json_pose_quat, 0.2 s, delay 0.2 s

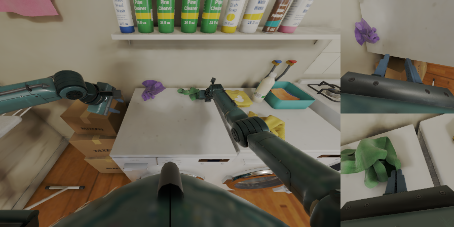R 761 -236 867, 67 1 -75, -1 -100 -2, 2. L 492 232 1025, 54 -17 -82, -79 24 -57, 40. Base. Head 0 45. Camera 110 0 1358, 71 0 -71, 0 -100 0
{"right": {"position": [0.761, -0.236, 0.867], "rotation": [0.009, -0.934, 0.009, -0.356], "gripper": 0.002}, "left": {"position": [0.492, 0.232, 1.025], "rotation": [0.176, -0.569, 0.766, -0.240], "gripper": 0.040}, "base": [0.000, 0.000, 0.000], "head": [0.000, 0.784]}

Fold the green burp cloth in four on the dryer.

{"right": {"position": [0.752, -0.236, 0.877], "rotation": [0.013, -0.937, -0.006, -0.348], "gripper": 0.000}, "left": {"position": [0.493, 0.231, 1.024]}}
